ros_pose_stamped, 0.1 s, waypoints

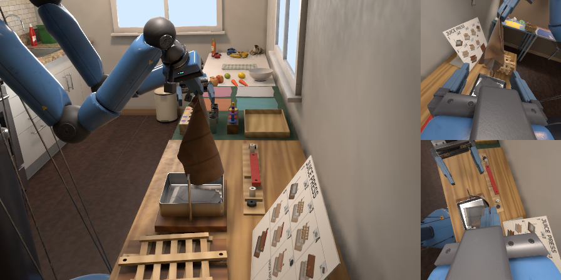R 587 -69 427, 33 56 -76, 94 -18 28, 3. L 570 85 349, 16 -94 -31, -99 -17 0, 94. Base. Camera 656 -1082 709, -3 92 -40, 100 3 -3
right_pose: {position: {x: 0.5869, y: -0.0690, z: 0.4265}, orientation: {x: -0.693, y: -0.631, z: -0.334, w: 0.102}}
right_gripper: {position: 0.0026}
left_pose: {position: {x: 0.5703, y: 0.0848, z: 0.3493}, orientation: {x: 0.621, y: -0.522, z: 0.448, w: 0.377}}
left_gripper: {position: 0.0938}
base: {forward: 0.0000, left: 0.0000, turn_left: 0.000}

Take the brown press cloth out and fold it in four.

right_pose: {position: {x: 0.5907, y: -0.0713, z: 0.4265}, orientation: {x: -0.688, y: -0.614, z: -0.352, w: 0.160}}
right_gripper: {position: 0.0000}
left_pose: {position: {x: 0.5706, y: 0.0855, z: 0.3487}, orientation: {x: 0.624, y: -0.521, z: 0.447, w: 0.373}}
base: {forward: 0.0000, left: -0.0001, turn_left: 0.000}
